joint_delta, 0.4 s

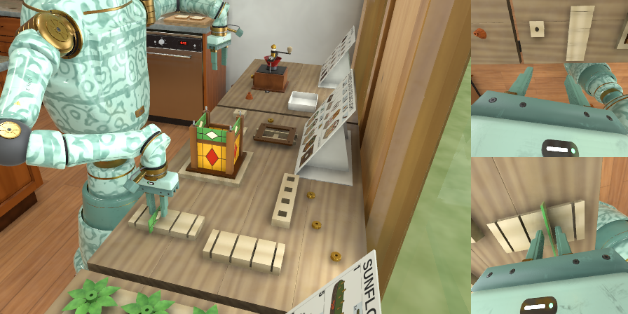R joints 36 63 -59 116 86 -95 -12, 354 -312 843, 0 0 -100, -100 0 0, 24. L joints 97 95 -93 133 123 -108 -121, 305 400 1041, 2 1 -100, -24 -97 -1, 64. Torso joints 374. Base. Camera 736 -993 1468, -21 83 -51, 97 26 3

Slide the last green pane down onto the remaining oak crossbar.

R496498499496493507496476 B500500500
